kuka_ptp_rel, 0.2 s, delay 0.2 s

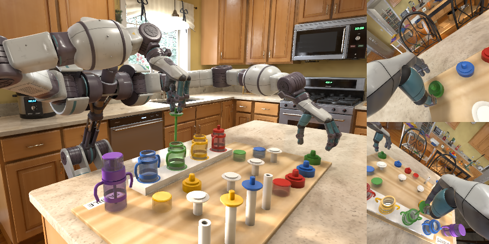R joints 135 44 -82 122 73 -92 77, 657 -78 253, 0 -1 -100, 100 -1 0, 0, tips 21 44 153, 24 71 155, 9 55 79. L joints 128 43 -102 67 82 -53 29, 985 354 94, 0 0 -100, -100 0 0, 80, tips 21 -8 154, 34 -108 155, 9 -108 155. Torso joints 405. Base. Camera 1218 -667 373, -65 73 -21, 74 67 0

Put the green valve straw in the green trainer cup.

R: PTP_REL {A1 -1.53, A2 0.54, A3 -0.57, A4 1.52, A5 -2.44, A6 0.95, A7 1.25}
R: GRIP(0.4)
L: PTP_REL {A1 -0.01, A2 -0.03, A3 0.00, A4 -0.05, A5 0.02, A6 0.00, A7 -0.03}
L: GRIP(80.2)
